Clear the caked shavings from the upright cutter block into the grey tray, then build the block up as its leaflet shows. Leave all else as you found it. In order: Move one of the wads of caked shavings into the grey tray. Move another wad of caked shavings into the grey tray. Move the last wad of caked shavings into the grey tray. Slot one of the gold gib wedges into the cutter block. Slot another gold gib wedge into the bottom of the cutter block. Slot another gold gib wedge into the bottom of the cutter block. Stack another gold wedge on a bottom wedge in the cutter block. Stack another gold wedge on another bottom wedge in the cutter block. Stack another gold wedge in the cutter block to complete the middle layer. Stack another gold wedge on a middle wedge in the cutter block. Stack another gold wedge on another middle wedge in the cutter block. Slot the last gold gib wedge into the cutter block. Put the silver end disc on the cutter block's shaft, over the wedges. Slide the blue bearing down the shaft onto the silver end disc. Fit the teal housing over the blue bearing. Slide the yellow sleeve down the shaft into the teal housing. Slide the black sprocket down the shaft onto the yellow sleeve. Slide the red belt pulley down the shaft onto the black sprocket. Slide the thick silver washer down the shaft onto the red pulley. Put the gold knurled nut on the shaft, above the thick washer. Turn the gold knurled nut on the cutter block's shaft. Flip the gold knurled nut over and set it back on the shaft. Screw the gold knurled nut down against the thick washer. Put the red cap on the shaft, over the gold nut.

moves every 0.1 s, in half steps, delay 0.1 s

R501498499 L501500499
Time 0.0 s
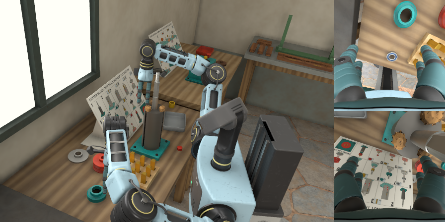C532 R492672556500600500497500400112t519434631i519566631m481566631r481434631e566638547 L472699448500600500503500600112t519566631i519434631m481434631r481566631e494655375

R503496497 L501498499
R503492497e497492500 L501492499e499494501
R503484497e499484501 L503484497e500486500
R501474499e499474501 L503474497e500476500
R501464499e499466501 L503466497e500466500
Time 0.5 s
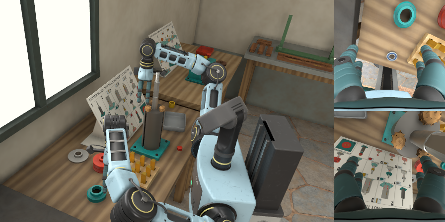C532 R492671556500600500497500400112t519434631i519566631m481566631r481434631e566637547 L472697448500600500503500600112t519566631i519434631m481434631r481566631e494655375

R501456499e497458500 L501456499e499458501
R503448497e499450499 L501448499e500450503
R503438497e497446497 L501440499e500444503
R503430497e496442496 L501432499e503440503
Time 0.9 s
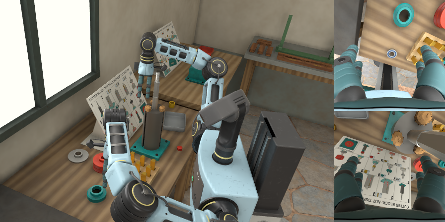C532 R492664556500600500497500400112t519434631i519566631m481566631r481434631e565631547 L472690448500600500503500600112t519566631i519434631m481434631r481566631e494648375

R501434499e496442499 L503434497e500442503
R501438499e497442500 L503436497e500442503
R501442499e499442501 L501442499e499444501
R503438497e497442500 L501440499e499442501
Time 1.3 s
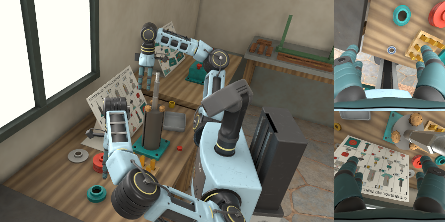C532 R492654556500600500496500400112t519434631i519566631m481566631r481434631e565621546 L472680448500600500503500600112t519566631i519434631m481434631r481566631e494639375

R503438497e499442499 L501440499e499442501
R503440497e499442499 L503442497e500444500
R503442497e497444500 L503442497e500444500
R501444499e499444501 L503444497e500446500
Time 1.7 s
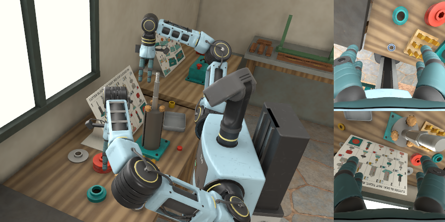C532 R492644556500600500496500400112t519434631i519566631m481566631r481434631e565612546 L472671448500600500503500600112t519566631i519434631m481434631r481566631e494630376

R501442499e497444500 L501442499e499444501
R501442499e497444500 L501444499e499444501
R503442497e499444501 L501444499e499444501
R503440497e499442501 L503442497e499442501
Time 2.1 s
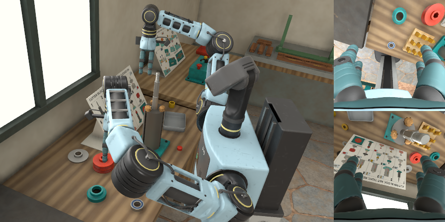C532 R492636556500600500497500400112t519434631i519566631m481566631r481434631e565603546 L472662448500600500503500600112t519566631i519434631m481434631r481566631e494621375

R503442497e500440500 L503442497e499442501
R503438497e499440499 L503438497e499440501
R503440497e499442499 L501440499e500442503
R503442497e497444500 L501442499e500444503
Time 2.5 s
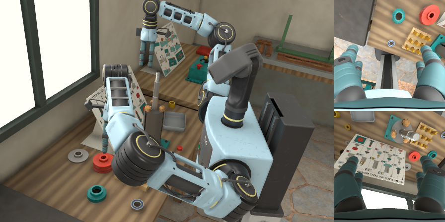C532 R492626556500600500496500400112t519434631i519566631m481566631r481434631e565594547 L472653448500600500503500600112t519566631i519434631m481434631r481566631e494612375

R501444499e497444500 L501444499e499446501
R501442499e497444500 L503442497e499444501
R503442497e497444500 L503442497e500444500
R503442497e499444501 L503444497e500444500
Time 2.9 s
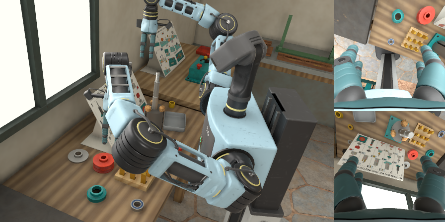C532 R492617556500600500496500400112t519434631i519566631m481566631r481434631e565585546 L472644448500600500503500600112t519566631i519434631m481434631r481566631e494603376

R503442497e499444501 L503444497e499444501
R503440497e497442500 L503442497e499444501
R503440497e497442500 L503440497e500444503
R503440497e499442499 L501440499e500444503
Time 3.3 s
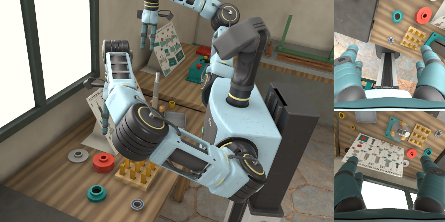C532 R492608556500600500497500400112t519434631i519566631m481566631r481434631e565576547 L472635448500600500503500600112t519566631i519434631m481434631r481566631e494594375

R503442497e497444500 L501442499e500444503
R503444497e497444500 L504444498e499444501
R503444497e499444501 L503444497e499444501
R503440497e497442500 L503442497e500442500
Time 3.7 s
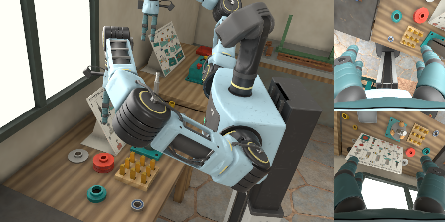C532 R492599556500600500497500400112t519434631i519566631m481566631r481434631e565567546 L472626448500600500503500600112t519566631i519434631m481434631r481566631e494585376

R503442497e497442500 L503442497e499444501
R503440497e497442500 L503442497e499444501
R503442497e497442500 L503444497e499444501
R503444497e499442501 L503444497e499444501
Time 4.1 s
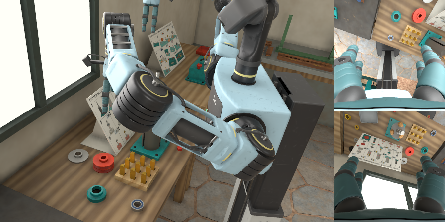C532 R492590556500600500497500400112t519434631i519566631m481566631r481434631e565558547 L472617448500600500503500600112t519566631i519434631m481434631r481566631e494576375

R504448498e500444503 L503450497e499444501
R504456498e500448503 L503456497e497450500
R503464497e500458503 L503464497e499460501
R503474497e499472501 L501474499e499472501
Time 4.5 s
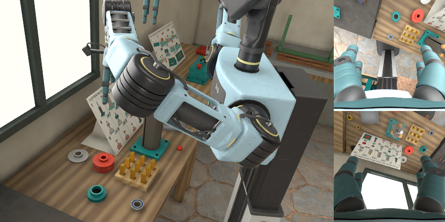C532 R492583556500600500497500400112t519434631i519566631m481566631r481434631e566549547 L472609448500600500503500600112t519566631i519434631m481434631r481566631e494567375

L501484499
hold
R503494497
hold
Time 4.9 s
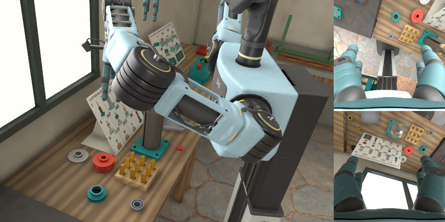C532 R492580556500600500497500400112t519434631i519566631m481566631r481434631e566546547 L472607448500600500503500600112t519566631i519434631m481434631r481566631e494563375

R503496497
hold
hold
B500499499
L503498497 B501494495
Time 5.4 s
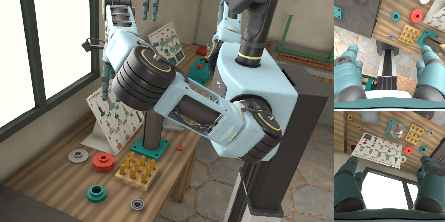C532 R492580556500600500497500400112t519434631i519566631m481566631r481434631e566546547 L472607448500600500503500600112t519566631i519434631m481434631r481566631e494563375

B502484488
B502474479
B503465472
B504457466
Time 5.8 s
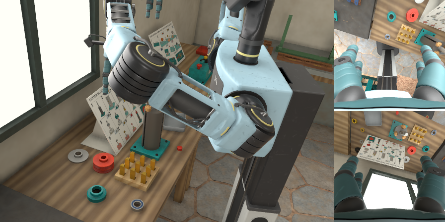C532 R496580565500600501492501400112t519434631i519566631m481566631r481434631e569546553 L472607458500600500508499600112t519566631i519434631m481434631r481566631e491563384

B504450461
B504445457
B504443455
B504443454
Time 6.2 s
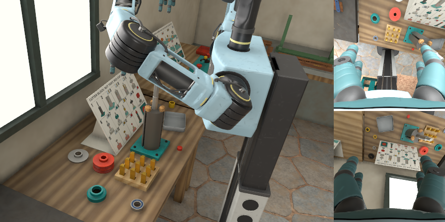C532 R511580597500600500481500402112t519434631i519566631m481566631r481434631e581546573 L474607493500600500519500598112t519566631i519434631m481434631r481566631e485563414

B504444455
B504446457
B504451461
B504458467
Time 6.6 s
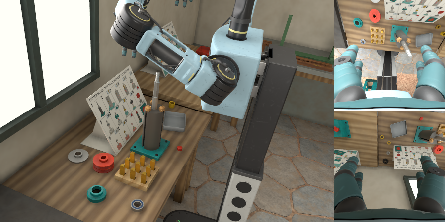C532 R532580627500600500468500405112t519434631i519566631m481566631r481434631e598546595 L482607530500600500532500595112t519566631i519434631m481434631r481566631e482563449

B503466473
B502475480
B501485488
hold
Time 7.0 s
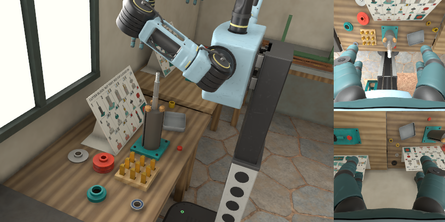C532 R546580643500600500461500408112t519434631i519566631m481566631r481434631e610545607 L488607550500600499539501592112t519566631i519434631m481434631r481566631e483563471

hold
hold
hold
hold
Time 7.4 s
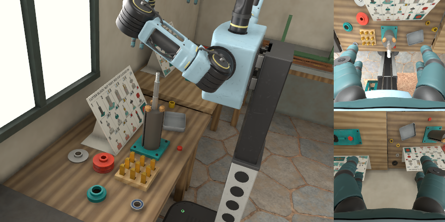C532 R546580642500600500461500408112t519434631i519566631m481566631r481434631e612545608 L488606549500600500539500592112t519566631i519434631m481434631r481566631e483563474

hold
hold
hold
hold
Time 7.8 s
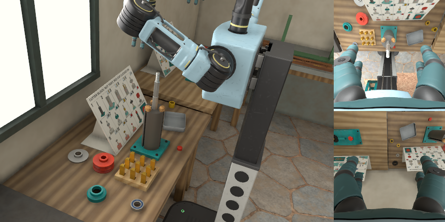C532 R546580644500600500461500408112t519434631i519566631m481566631r481434631e612546609 L489607550500600500539500592112t519566631i519434631m481434631r481566631e483563474

E504501
E523504
E553510
E588516
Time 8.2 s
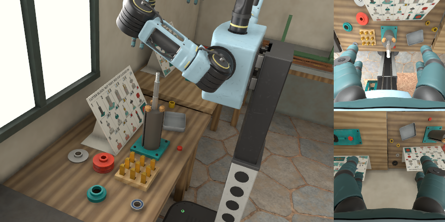C532 R546580643500600500461500408112t519434631i519566631m481566631r481434631e612546609 L488607550500600500539500592112t519566631i519434631m481434631r481566631e483563474

E614521
E626523
E620522
E598518
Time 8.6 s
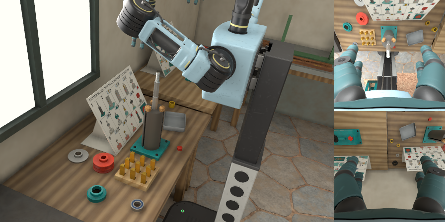C532 R546580643500600500461500408112t519434631i519566631m481566631r481434631e612546609 L488607550500600500539500592112t519566631i519434631m481434631r481566631e483563474

E563512
hold
hold
hold
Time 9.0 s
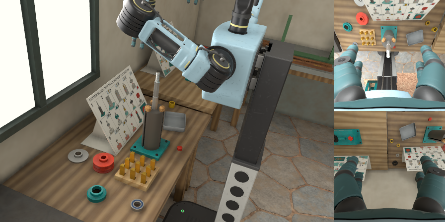C532 R546580643500600500461500408112t519434631i519566631m481566631r481434631e612546609 L489607550500600500539500592112t519566631i519434631m481434631r481566631e483563474

hold
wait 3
R506502500500502500500
R516510506498508501500
R529526516495518504500
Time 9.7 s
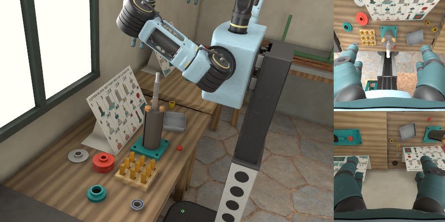C532 R546580643500600500461500408112t519434631i519566631m481566631r481434631e612546609 L488607550500600500539500592112t519566631i519434631m481434631r481566631e483563474

R542546528492530506500e537542521
R553570532490540507500e550564531
R553596532485546506500e553584538
R541622524481548506500e549600544
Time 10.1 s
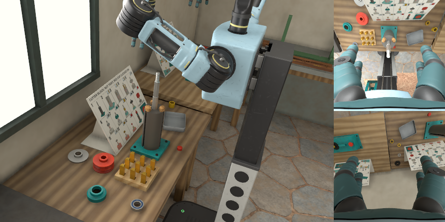C532 R551586647497600496449495414112t519434631i519566631m481566631r481434631e617551611 L488607550500600500539500592112t519566631i519434631m481434631r481566631e483563474

R517642508477548503500e537618552
R485656485477544501500e518630558
R446658460478536499500e493636561
R410648432483524496500e464636565
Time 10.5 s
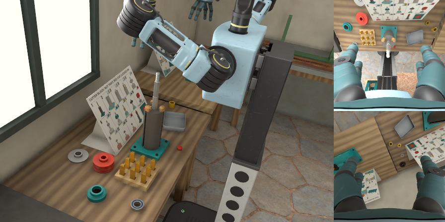C532 R556608650491599486428484432112t519434631i519566631m481566631r481434631e625568618 L489606550500600500539500592112t519566631i519434631m481434631r481566631e483563474

R380628407491514495500e434620565
R360600385502506495500e408598560
R355572372512500497500e389574551
R361546367522496500500e379544542 Le502500504
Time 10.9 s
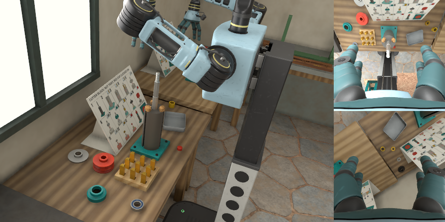C532 R540630638492598480421482442112t519434631i519566631m481566631r481434631e617588628 L489607550500600500539500592112t519566631i519434631m481434631r481566631e483563474

R377524369530492505500e379516532 Le502498504
R396506381535492507500e384488519
R414496395539492510500e394466510
R436490414537494510500e410458503
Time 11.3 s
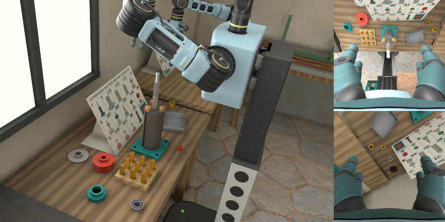C532 R519636619493599493422490438112t519434631i519566631m481566631r481434631e598594634 L488607550500600500539500592112t519566631i519434631m481434631r481566631e483563474

R453490435533496512500e429456497
R468490455528498510500e448462496
R480492469519498509500e465472495
hold
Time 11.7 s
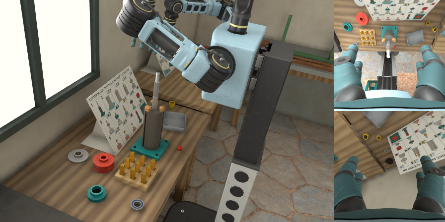C532 R509635608487598512424498435112t519434631i519566631m481566631r481434631e585587635 L488607550500600500539500592112t519566631i519434631m481434631r481566631e483563474

R498496490505498502500
hold
hold
hold
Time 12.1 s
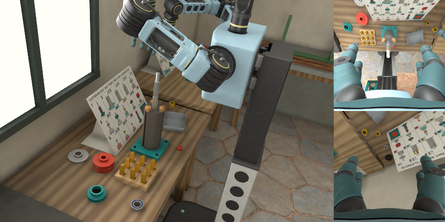C532 R508634606485597517425500434112t519434631i519566631m481566631r481434631e583585634 L489606550500600500539500592112t519566631i519434631m481434631r481566631e483563474

R501498497
hold
R503498497
R502496495
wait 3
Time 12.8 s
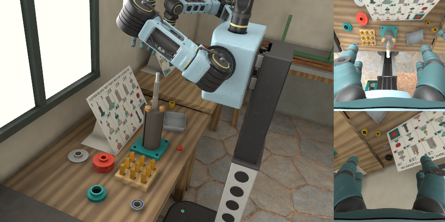C532 R508634606485597517425500434112t519434631i519566631m481566631r481434631e583585634 L488607550500600500539500592112t519566631i519434631m481434631r481566631e483563474

R503500492t500501500i500499500m500499500r500501500 L501502493t500499500i500501500m500501500r500499500
R511510474501502497500t500512500i500488500m500488500r500512500 L495516478500506500500t500488500i500512500m500512500r500488500
R518524449503502497500 L488534457500512500500
R525540420504502494500t500511500i500489500m500489500r500511500 L479554431500518500500t500489500i500511500m500511500r500489500
R530550396505502491500t500510499i500490499m500490499r500510499 L474570409500522500500t500489500i500511500m500511500r500489500
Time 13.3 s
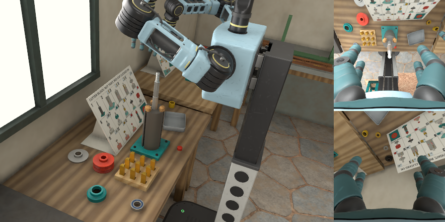C532 R509636603486598517425501434098t519443632i519558632m481558632r481442632e581585634 L488609548500600500541500591099t519557632i519442632m481442632r481558632e482564472

R534556381504502490500t500511500i500489500m500489500r500511500 L472580397500526500500t500489500i500511500m500511500r500489500
R541560376503502488500t500511500i500489500m500489500r500511500e405500475 L470586393500528500500t500489500i500511500m500511500r500489500
R548560378504502490500t500512500i500489500m500488500r500511500e399498467 L470588393500528500500t500489500i500511500m500511500r500489500
R554560382504502490500t500512500i500489500m500489500r500511500 L471588395500528500500t500489500i500511500m500511500r500489500
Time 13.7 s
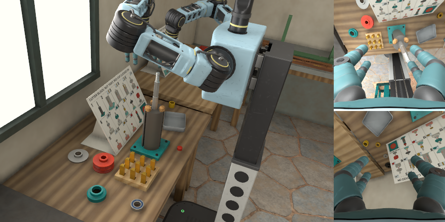C532 R514644586491597521424507435074t519455631i519546631m481546631r481454631e569585632 L483621533500600500553500585075t519545631i519454631m481454631r481546631e477571457

R559560382503502492500t500511500i500489500m500489500r500511500 L471588395500528500500t500496500i500510500m500510500r500489500
R563560382501500493500t500505500i500490500m500490500r500510500 L470586393497528499500t500495500i500504500m500504500r500496500
R558558380t500504500i500495500m500495500r500505500 L470588393497528499500i500504500m500504500r500496500
R548556378498496501500 L470586393498528501500t500491498i500511498m500511498r500489498
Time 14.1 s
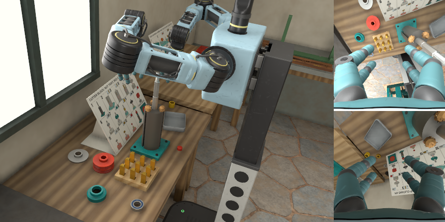C532 R523654568496597523424512437050t519468631i519534631m481534631r481466631e552586624 L478635517500600501565499576056t519536631i519464632m481464632r481535632e477579440

R526552376494494507500t500509499i500490498m500490498r500510498 L471588395500530500500t500499499i500502499m500502499r500498499
R501548378492492512500t500501500i500498500m500498500r500502500 L471588395500530500500e542542409
R470544389489494515500i500499500r500501500 L471588395498530501500t500503501e546536418
R449538404490498517500 L471586395498528501500r500502501e549532425
